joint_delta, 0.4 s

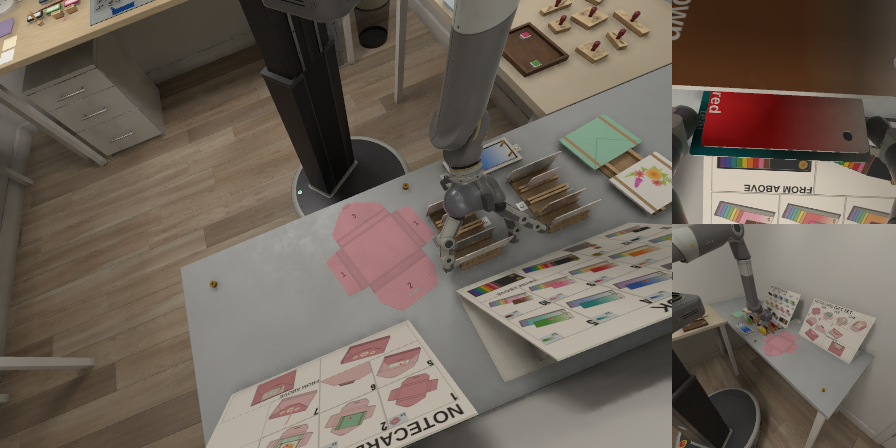R joints 21 64 -1 112 23 -41 -79, 611 -262 842, 54 -36 -76, 55 83 0, 135, tips 0 -82 176, 30 125 157, 0 77 178, -30 123 159. Torso joints 925. Base. Camera 562 -574 1516, -35 26 -90, 81 57 -16

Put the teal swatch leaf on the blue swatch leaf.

R498467496516490531493484t500504500i500489509m500493501r500494505 B500500500
